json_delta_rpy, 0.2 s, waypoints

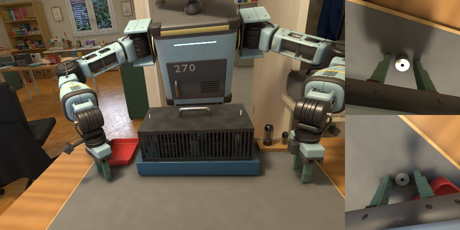R 509 -334 210, 0 -1 -100, -65 -76 0, 47. L 512 317 208, 0 0 -100, 100 3 0, 48. Base. Camera 1102 20 691, -90 -14 -41, -11 99 -9

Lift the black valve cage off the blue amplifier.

{"right": {"position": {"x": 0.0, "y": 0.2, "z": 0.2}, "rotation": {"roll": 0.0, "pitch": -0.1, "yaw": 0.1}, "grip": 0.45}, "left": {"position": {"x": -0.1, "y": -0.1, "z": 0.1}, "rotation": {"roll": 0.0, "pitch": 0.0, "yaw": 0.1}, "grip": 0.46}, "base": {"forward": -0.1, "left": 0.0, "turn_left": 0.0}}
